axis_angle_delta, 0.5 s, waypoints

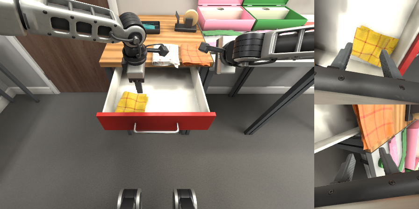R 582 -217 854, 74 1 -67, 67 1 74, 51. L 500 63 814, 16 0 -99, -99 -1 -16, 58. Base. Head 0 52. Camera 115 0 1175, 62 0 -79, 0 -100 0

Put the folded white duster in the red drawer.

right position: 0.0 -3.1 0.3; rotation: 0.08 -1.00 -0.03 0.5
left position: 7.4 -8.7 4.0; rotation: 0.02 -1.00 0.00 34.2
base: 0.0 0.0 0.0
